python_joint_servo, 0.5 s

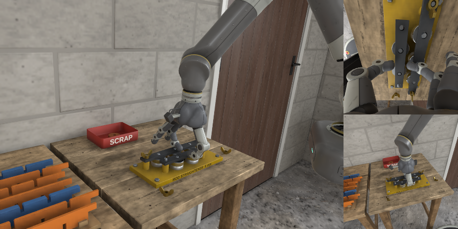R joints 2 26 16 119 -24 41 38, 518 92 52, 3 -1 -100, 91 -42 3, 28, tips 0 -27 158, 30 116 164, 0 24 160, -30 115 164. Torso joints 707. Base. Camera 271 875 436, 34 -89 -30, -92 -38 7
arm.servo_j([0.041, 0.455, 0.283, 2.083, -0.419, 0.707, 0.661])
arm.gripper.move(0.028)
arm.move_thumb(0.000, -0.027, 0.158)
arm.move_index(0.030, 0.116, 0.164)
arm.move_middle(0.000, 0.024, 0.160)
arm.move_ring(-0.030, 0.115, 0.164)
torso.move(0.707)
base.move(0.000, 0.000, 0.000)

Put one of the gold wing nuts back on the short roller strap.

arm.servo_j([0.049, 0.431, 0.291, 2.082, -0.414, 0.736, 0.639])
arm.gripper.move(0.030)
arm.move_thumb(0.000, -0.029, 0.158)
arm.move_index(0.030, 0.125, 0.157)
arm.move_middle(0.000, 0.027, 0.160)
arm.move_ring(-0.030, 0.125, 0.157)
